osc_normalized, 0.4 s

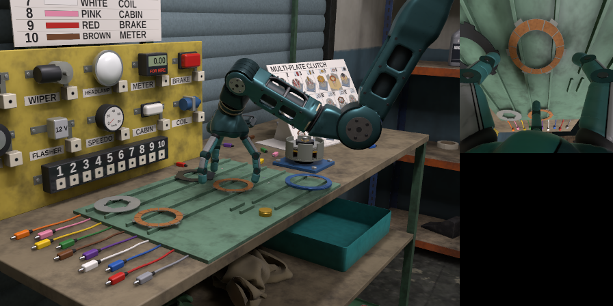R 483 147 55, 1 10 -99, -84 55 5, 130, tips 0 -74 153, 63 37 152, -64 37 153. Base. Camera -205 1055 414, 57 -78 -26, -80 -60 1

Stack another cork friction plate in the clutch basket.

[0.002, -0.017, -0.012, 0.000, 0.000, 0.000, -0.77, 0.000, 0.000, 0.000, 0.000, 0.000, 0.000, 0.000, 0.000, 0.000, 0.000, 0.000, 0.000]
